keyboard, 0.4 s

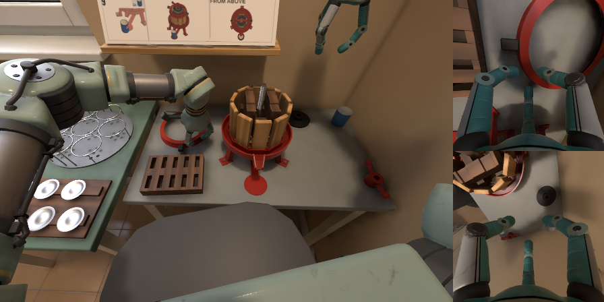R 259 194 504, -1 100 0, 77 0 64, 53, tips 0 -34 146, 30 17 146, -30 17 147. L -113 481 452, -15 97 19, -59 -24 77, 38, tips 0 27 147, 23 -13 147, -23 -13 146. Base. Head -11 51. Camera 523, 0 78 62, 100 0 0

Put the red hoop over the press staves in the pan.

L> a3 f14 w3 k6 l5
